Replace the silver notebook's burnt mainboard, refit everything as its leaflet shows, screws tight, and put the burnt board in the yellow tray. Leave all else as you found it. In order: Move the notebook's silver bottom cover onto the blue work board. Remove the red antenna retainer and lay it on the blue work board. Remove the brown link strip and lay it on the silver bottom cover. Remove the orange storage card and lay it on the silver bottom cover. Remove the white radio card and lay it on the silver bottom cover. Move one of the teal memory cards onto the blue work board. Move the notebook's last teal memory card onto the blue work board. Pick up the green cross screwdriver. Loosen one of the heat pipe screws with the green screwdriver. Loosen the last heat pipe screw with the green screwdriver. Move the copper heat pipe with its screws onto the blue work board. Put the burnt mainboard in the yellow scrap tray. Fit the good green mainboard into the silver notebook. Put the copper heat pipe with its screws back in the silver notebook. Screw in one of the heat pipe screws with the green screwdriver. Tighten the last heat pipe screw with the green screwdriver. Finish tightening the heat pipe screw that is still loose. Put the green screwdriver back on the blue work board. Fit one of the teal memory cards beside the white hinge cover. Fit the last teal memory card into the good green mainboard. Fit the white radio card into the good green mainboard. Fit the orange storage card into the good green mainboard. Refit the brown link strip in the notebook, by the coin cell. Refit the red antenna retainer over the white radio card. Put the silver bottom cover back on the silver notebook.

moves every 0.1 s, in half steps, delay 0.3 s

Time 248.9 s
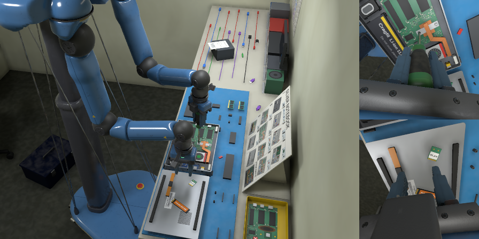C542 R502792489500600500598500480044e426745512 L519778548500600500557500418030e461739599

L499502502500614500500
L499502502500572500500
hold
hold
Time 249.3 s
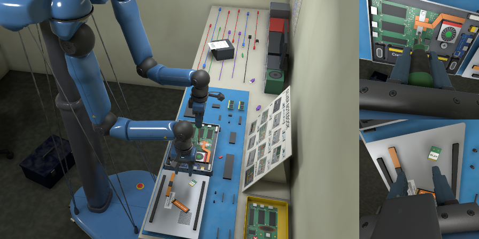C542 R502792489500600500598500480044e426745512 L519778548500600500472500404030e461739600

hold
L500498500
L500492500500494500500
L501492498500454500500
L501492498500408500500
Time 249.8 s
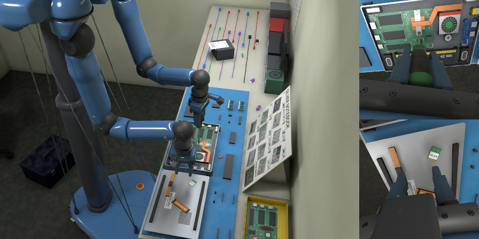C542 R502792489500600500598500480044e426745512 L519778549500600500454500411030e461740600

L498496499500386500500
L498498499500382500500
L499500497502382501500
L501500498502382501500
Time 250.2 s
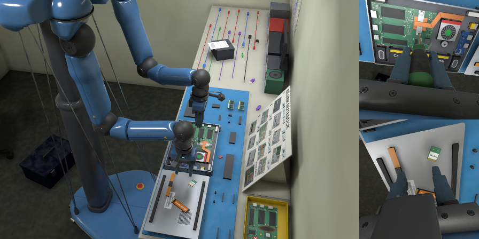C542 R502792489500600500598500480044e426745512 L519777548500600500498500400030e461739599

L503500499500382500500
L503500499500390500500
L500504500500430500500
L498508499500484500500
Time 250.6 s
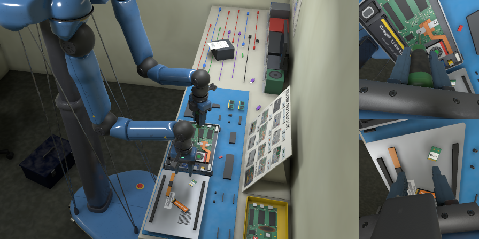C542 R502792489500600500598500480044e426745512 L519777548500600500570500428030e461739599

L497506501500546500500
L497502501500594500500
L499502502500614500500
L499502502500622500500
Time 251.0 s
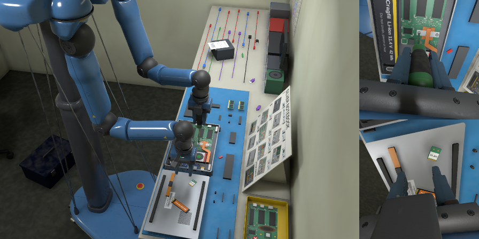C542 R502792489500600500598500480044e426745512 L519778548500600501594500466030e461739599

L499502502500624500500
L499502502500622500500
L501502503500622500500
L501502503500616500500
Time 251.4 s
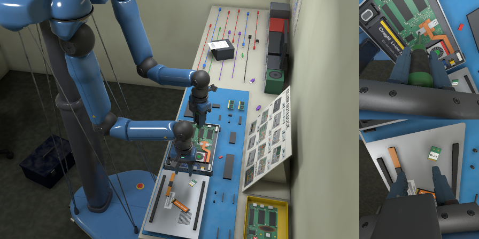C542 R502792489500600500598500480044e426745512 L519778548500600500548500412030e461739599

L501502503500574500500
L500502500500530500500
hold
hold
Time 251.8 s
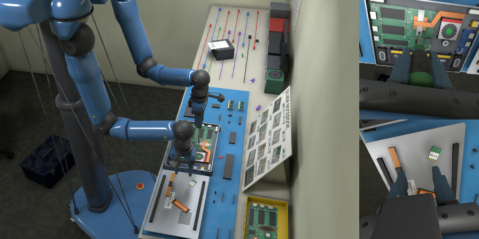C542 R502792489500600500598500480044e426745512 L519778549500600500458500409030e461739600

L500494500
L500486500498500499500
L500482491490480502500
R500496504504500500497 L499480482482458505500
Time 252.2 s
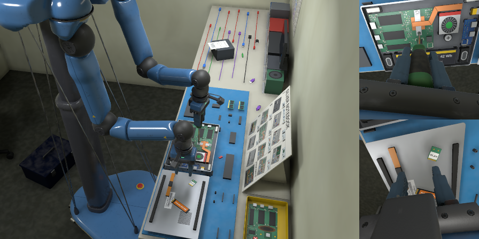C542 R502792489500600500598500480044e426745512 L519778549500600500454500411030e461739600

R512486523520500496500 L497490477479448508500
R524478544536500492500 L499498473480446511500
R534470557545500492500 L500502471480446515500
R539464564548500491500 L500502471479446517500
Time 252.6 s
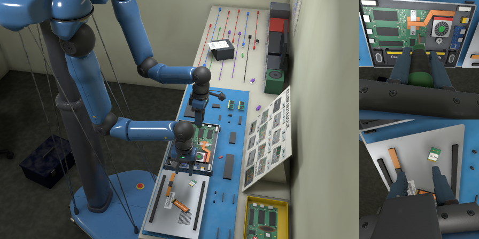C542 R503791492501600506598500480044e427745512 L519775545498599488478488403030e461740601

R543458570548500491500 L501504472479446517500
R541458569548500491500 L500504471480448520500
R533462559548500491500 L499502473481450522500
R525470546546500490500 L499502473482450525500
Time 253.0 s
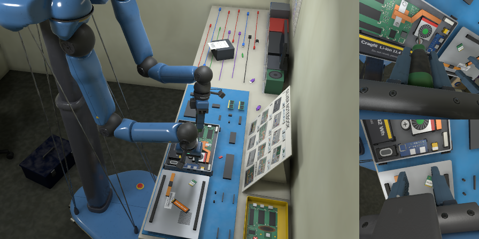C542 R511783505508592539598500480041e432744509 L519776539494596472520473406030e461740602

R515482526529500493500 L499504473481450527500
L499506473483452528500
L499504473482454529500
L499504473483454532500
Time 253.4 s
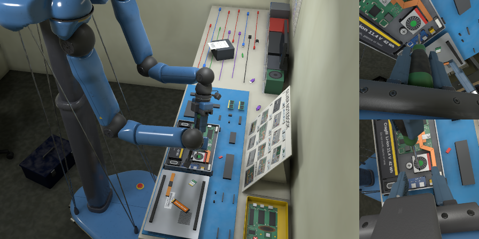C542 R517777515513576564598500480041e436743507 L519776533491590458555469422030e461740604

L500504476484456535500
L500502476484458537500
L499502478483458538500
L499502482486462537500
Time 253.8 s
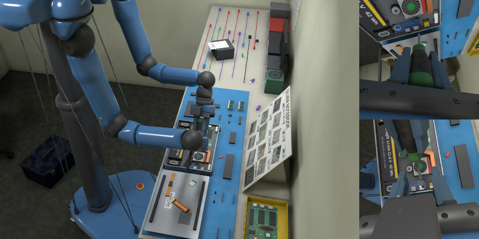C542 R517777515513575565598500480041e436743507 L519778527488580442587480455030e460741605

L500500491490478522500
L499498497497492507500
hold
hold
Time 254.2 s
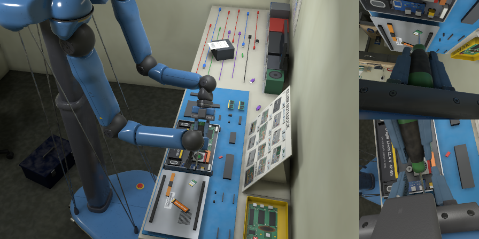C542 R517777515513575565598500480041e436743507 L519778523486570430598500480030e459741607

hold
hold
R502516514
R505530528
R505528528
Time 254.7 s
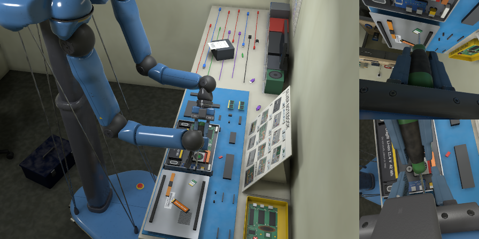C542 R517777515513575565598500480041e436743507 L518778523486570430598500481030e459741607

R503520519500500500500
R500512511
R500506504
R501502503
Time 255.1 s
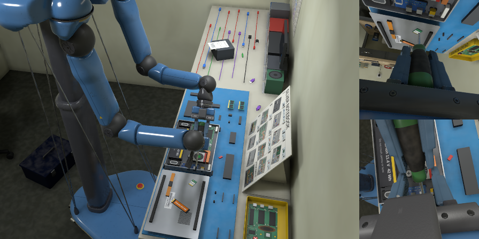C542 R518783520513575565598500481041e435743508 L518778523486570430598500481030e459741607

hold
hold
R500500500500500500476
hold
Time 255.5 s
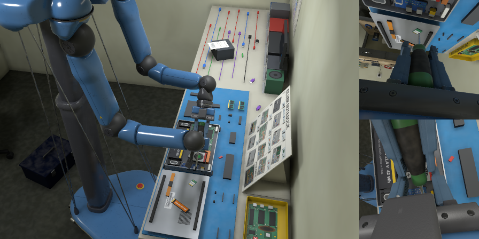C542 R518784521513575565598500480041e435743509 L518778523486570430598500481030e459741607

hold
hold
hold
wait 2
L499500502
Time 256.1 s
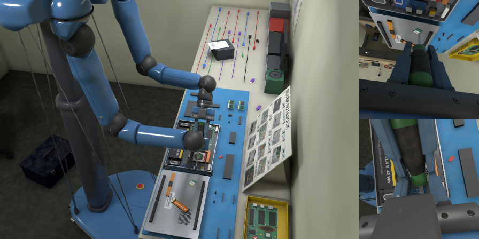C542 R518784521513575565598500481025e435743509 L519778523486570430598500481030e459741607

hold
R500498500500500500490
hold
hold
hold
hold
hold
L500500500500500500516
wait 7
R498500499
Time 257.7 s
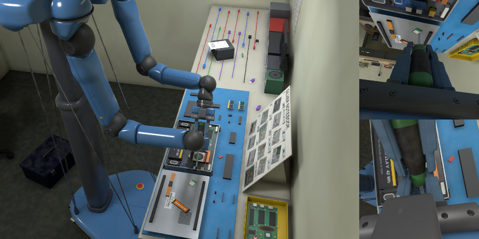C542 R518784521513575565598500481024e435743509 L519778523486570430598500481030e459741607

hold
L499492506
L503480519
L506468531
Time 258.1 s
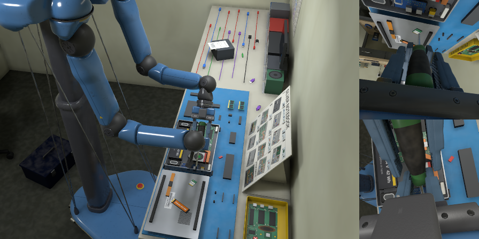C542 R518784521513575565598500481024e435743509 L519778523486570430598500481046e459741607

L507458543
R506504487493500501500 L516464553505500498500
R516514459483500503500 L531486564514500498500
R526522433476500505500 L546508573521500496500
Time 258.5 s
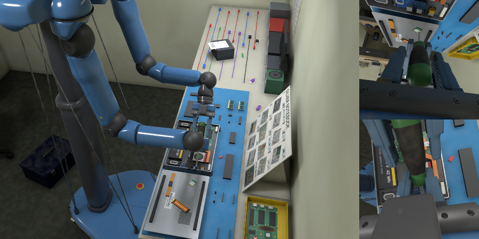C542 R518784521513575565598500481024e435743509 L519774527486570430598500481046e459742608

R533528416473500506500 L557520583523500497500
R537530407473500506500 L562526591523502497490
R538530405472502505500 L563528594524502495500
R537528407472502505500 L561530595524500495500
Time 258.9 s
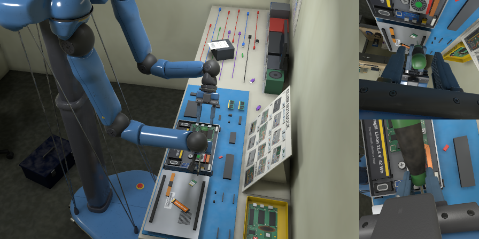C542 R521787513511582557598500481024e440742506 L525771541488576437598500481046e461741610

R535526408472500505500 L561532595524500495500
R535526408472500505500 L561532593525500494500
R535528406472502505500 L561532593525500494500
R538530405472502505500 L563534594524500495500
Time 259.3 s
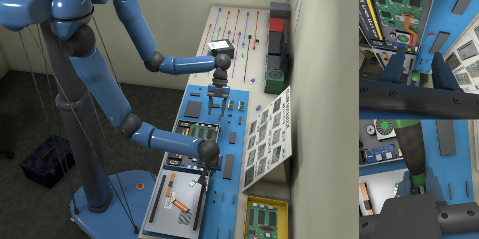C542 R529794492507592539598501480024e451737500 L539777561490586451598501480041e469739612

R537532407472500503500 L564534592522500495500
R533530416472500503500 L563534594525500494500
R526528433472500505500 L561534593525500494500
R516520455477500503500 L561534593525500494500
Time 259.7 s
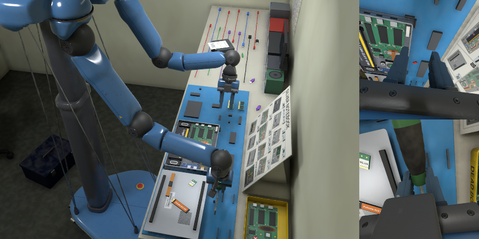C542 R537800472503598520598501479024e464729493 L552784581493594466598501480036e478735614

R506508481 L561534593523500493500
L556530584523500493500
L547524571524500495500
L532514547520500496500
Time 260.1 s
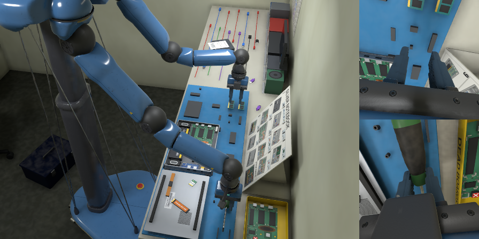C542 R543807457500600501598500480024e475717487 L568793604496599485598501480036e492727618

L513506519
hold
hold
hold
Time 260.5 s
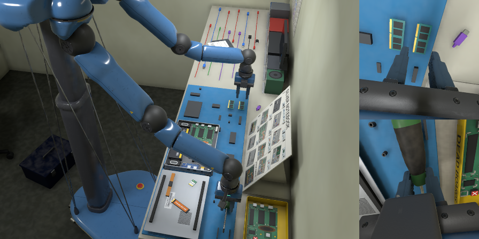C542 R543806457500600500598500480024e475717488 L576797617499600499598501480036e499721620

hold
hold
R500508500e502510501 L500510500e500510500
R500522500e502524501 L500524500e500524500
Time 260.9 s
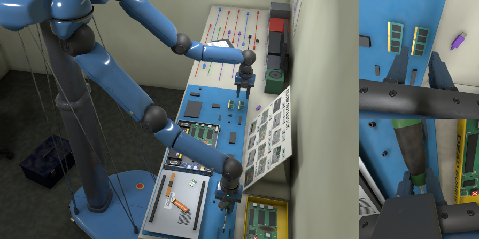C542 R543807457500600500598500480024e475717488 L576797618500600500598500480036e499721619

R500532500e500534500 L500530500e500534500
R500526500e500530500 L500526500e500530500
R500512500e500516500 Le500516500
Re502504501 L500502500
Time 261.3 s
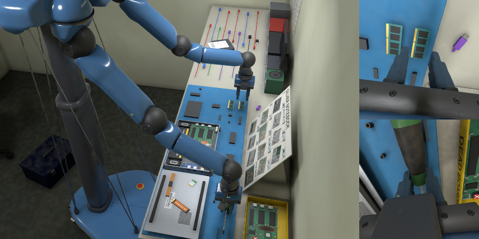C542 R543810457500600500598500480024e475720488 L576801618500600500598500480036e499724619

hold
hold
hold
R500502500
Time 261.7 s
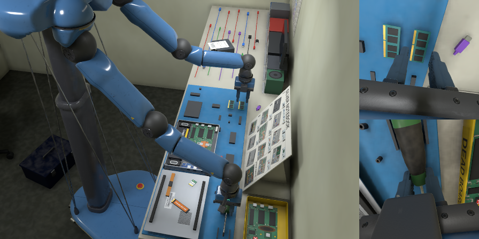C542 R543813457500600500598500480024e475724488 L577804618500600500598500480036e499727619

R500504500
R500504500
R500504500499500502518
hold
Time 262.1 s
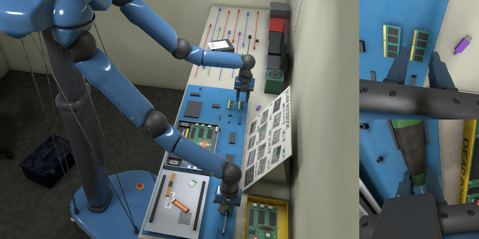C542 R543813457500600500598500480024e476723487 L577804618500600500598500480036e499727619

hold
hold
hold
hold
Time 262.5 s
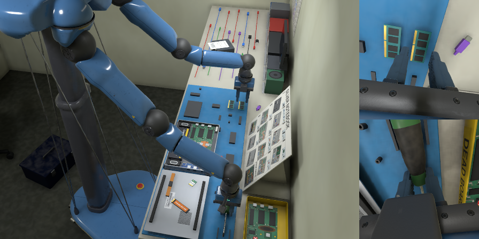C542 R543813457500600500598500480024e477722487 L576804618500600500598500480036e499727619

hold
hold
hold
R498486499 L499520502
